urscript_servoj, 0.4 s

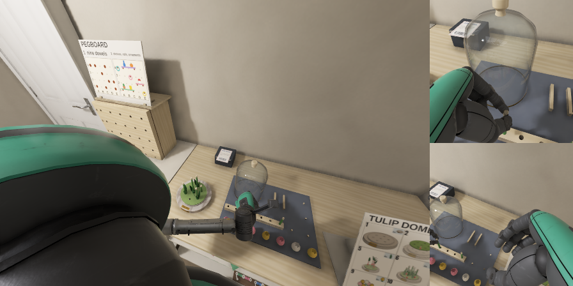R joints 54 65 -34 118 -87 74 -151, 421 -162 480, -18 38 -91, 91 42 -1, 30, tips 15 24 125, 21 69 126, 4 70 125, -12 70 122, -28 72 109. L joints -3 29 -42 113 -28 -71 123, 416 134 129, 49 -32 -81, -56 -83 -1, 0, tips 15 -38 124, 16 -55 125, 7 -45 63, -10 -42 56, -22 -41 51. Torso joints 424. Base. Head 42 38. Camera 67 57 716, 58 53 -62, 67 -74 0
servoj([0.9365, 1.1323, -0.5881, 2.0604, -1.5133, 1.2849, -2.6311]) # right
rq_move(175) # right
set_thumb([0.015, 0.024, 0.125]) # right
set_index([0.021, 0.069, 0.126]) # right
set_middle([0.004, 0.070, 0.125]) # right
set_ring([-0.012, 0.070, 0.122]) # right
set_little([-0.028, 0.072, 0.109]) # right
servoj([-0.0492, 0.5129, -0.7255, 1.9707, -0.4853, -1.2425, 2.1452]) # left
rq_move(255) # left
set_thumb([0.015, -0.038, 0.124]) # left
set_index([0.016, -0.055, 0.125]) # left
set_middle([0.007, -0.045, 0.063]) # left
set_ring([-0.010, -0.042, 0.056]) # left
set_little([-0.022, -0.041, 0.051]) # left
set_torso([0.424])
set_base([0.000, 0.000, 0.0000])
set_head([0.7332, 0.6646])

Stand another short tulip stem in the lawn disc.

set_middle([0.004, 0.069, 0.125]) # right
servoj([-0.2478, 0.5493, -0.6170, 2.0893, -0.5958, -1.4220, 2.3476]) # left
set_thumb([0.018, -0.051, 0.119]) # left
set_index([0.018, -0.041, 0.120]) # left
set_ring([-0.011, -0.042, 0.056]) # left
set_little([-0.021, -0.042, 0.051]) # left
set_base([0.000, 0.000, -0.0002])
